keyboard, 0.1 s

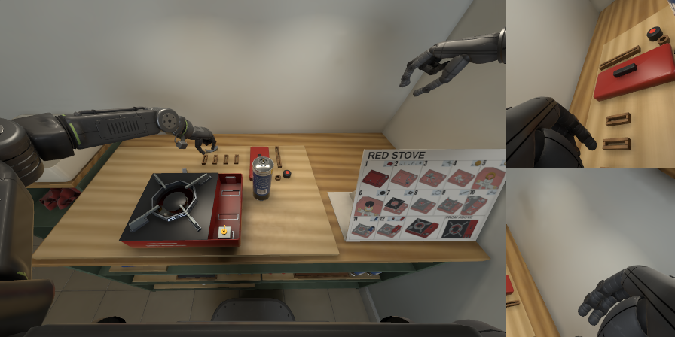R 358 158 390, -16 95 26, -51 -30 81, 20, tips 13 23 104, 20 56 106, 5 56 105, -8 34 56, -18 33 50. L -173 435 487, 0 100 8, -78 5 -62, 15, tips 13 -19 104, 13 -58 105, 5 -36 62, -8 -33 55, -18 -33 50. Base. Head 0 48. Camera 566, 0 74 67, 100 0 0

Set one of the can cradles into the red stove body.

R> x1 L> f4 w11 k1 q6 l2 x3 thumb 1 -3 0 index 1 3 0 middle 0 0 -1
